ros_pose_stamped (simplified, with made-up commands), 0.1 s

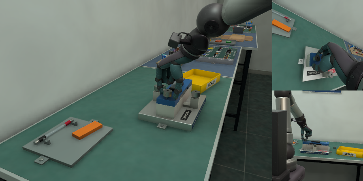R 562 62 99, -1 0 -100, 97 -22 -1, 23, tips 15 20 124, 15 72 126, 6 43 74, -10 40 66, -21 40 59. Camera 269 613 346, 56 -75 -36, -80 -60 0
pose: {position: {x: 0.5621, y: 0.0618, z: 0.0992}, orientation: {x: -0.783, y: -0.623, z: 0.003, w: 0.006}}
gripper: {position: 0.0230}
thumb: {thumb_x: 0.0152, thumb_y: 0.0198, thumb_z: 0.1244}
index: {index_x: 0.0152, index_y: 0.0725, index_z: 0.1256}
middle: {middle_x: 0.0065, middle_y: 0.0432, middle_z: 0.0740}
ring: {ring_x: -0.0100, ring_y: 0.0404, ring_z: 0.0657}
little: {little_x: -0.0212, little_y: 0.0395, little_z: 0.0591}

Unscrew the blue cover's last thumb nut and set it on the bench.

pose: {position: {x: 0.5635, y: 0.0614, z: 0.1009}, orientation: {x: -0.898, y: -0.440, z: 0.002, w: 0.001}}
gripper: {position: 0.0185}
thumb: {thumb_x: 0.0152, thumb_y: 0.0225, thumb_z: 0.1244}
index: {index_x: 0.0152, index_y: 0.0690, index_z: 0.1256}
middle: {middle_x: 0.0065, middle_y: 0.0432, middle_z: 0.0741}
ring: {ring_x: -0.0100, ring_y: 0.0404, ring_z: 0.0658}
little: {little_x: -0.0209, little_y: 0.0395, little_z: 0.0592}
